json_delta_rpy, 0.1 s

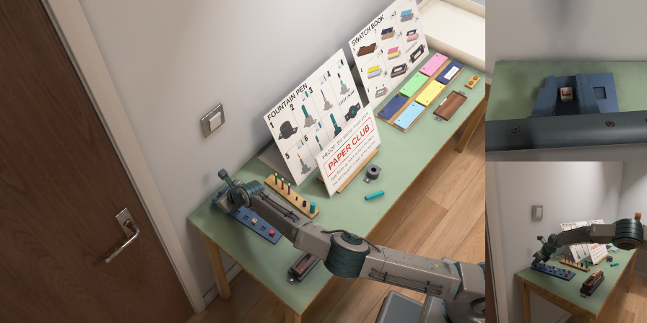R 894 -7 37, 67 -11 -74, -16 -99 0, 23. Base. Camera 350 627 1389, 33 -48 -81, -88 -47 -7

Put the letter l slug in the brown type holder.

{"arm": {"position": {"x": 0.4, "y": -0.4, "z": -0.4}}}
